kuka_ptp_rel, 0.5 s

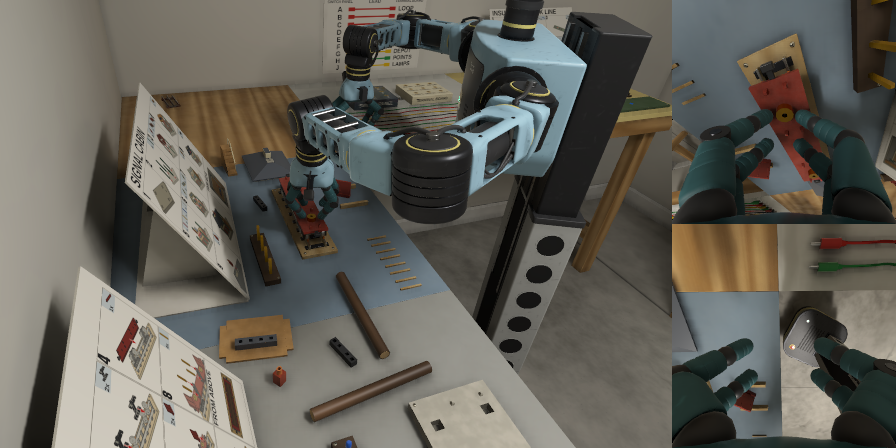R joints 79 58 -79 130 -93 95 44, 364 -177 100, 0 0 -100, -89 -46 0, 57, tips 19 -37 119, 19 36 119, -19 36 119, -19 -36 119. L joints 94 63 -100 120 -86 71 61, 413 180 71, 2 -23 -97, 100 9 0, 22, tips 18 19 131, 19 -19 131, -19 -19 131, -19 19 131. Torso joints 682. Base. Camera 282 959 588, 8 -81 -58, -99 -13 4

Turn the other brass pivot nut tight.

R: PTP_REL {A1 0.12, A2 -0.04, A3 0.09, A4 -0.06, A5 0.18, A6 0.12, A7 -0.01}
R: GRIP(56.6)
L: PTP_REL {A1 2.28, A2 -2.18, A3 -2.27, A4 4.81, A5 -13.88, A6 4.37, A7 67.50}
L: GRIP(22.2)
SET_torso({t1 -1.1})
